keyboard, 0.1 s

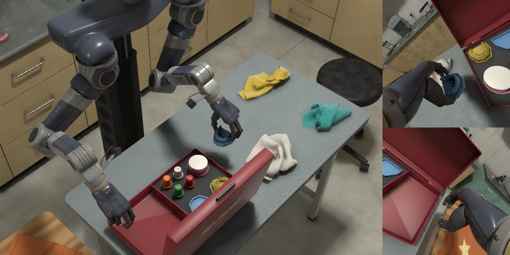R -211 1381 877, 1 100 0, 74 0 -67, 38, tips 15 20 124, 24 74 125, 6 73 125, -10 40 66, -22 39 60. L 121 1416 1255, 0 100 1, -83 0 56, 59, tips 15 -10 124, 24 -83 125, 6 -85 125, -10 -42 57, -22 -42 51. Base. Camera 2353, 0 74 67, 100 0 0

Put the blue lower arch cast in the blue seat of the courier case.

L> a3 r1 s8 e4 x15
